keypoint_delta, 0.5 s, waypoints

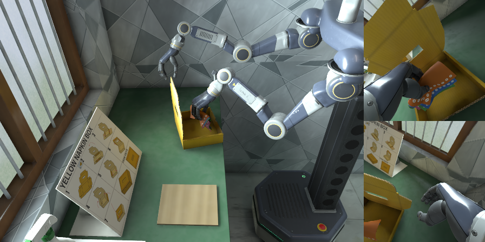R -98 700 1252, 14 94 -32, -99 11 -11, 28, tips 15 25 124, 21 68 125, 4 68 126, -13 69 121, -28 71 110. L 41 822 1081, 0 100 0, 99 0 13, 4, tips 15 -40 124, 20 -60 125, 4 -57 127, -12 -51 121, -27 -53 109. Base. Camera 1730, -4 62 79, 100 6 0

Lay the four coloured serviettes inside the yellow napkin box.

R500500500495500499504499500t500500500i500499500m500499499r500500500l500500500 L499509510495500500504500501t505468484i500514495m501515493r500502499l500500500 B500500500
